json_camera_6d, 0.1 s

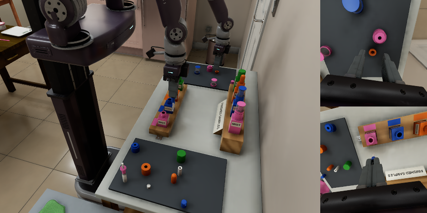R 47 -49 814, 0 79 61, 30 -58 75, 4. L 309 -224 1236, -1 79 62, 48 -54 69, 39. Base. Camera 646, 1 -78 -62
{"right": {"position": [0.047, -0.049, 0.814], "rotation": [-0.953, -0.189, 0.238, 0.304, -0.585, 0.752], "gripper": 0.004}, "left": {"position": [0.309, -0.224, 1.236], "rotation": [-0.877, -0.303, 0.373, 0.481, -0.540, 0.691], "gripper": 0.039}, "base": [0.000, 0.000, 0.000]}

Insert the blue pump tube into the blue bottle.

{"right": {"position": [0.042, -0.089, 0.857], "rotation": [-0.953, -0.192, 0.234, 0.303, -0.594, 0.745], "gripper": 0.000}, "left": {"position": [0.309, -0.224, 1.236], "rotation": [-0.877, -0.301, 0.375, 0.481, -0.541, 0.690], "gripper": 0.039}, "base": [0.000, 0.000, 0.000]}
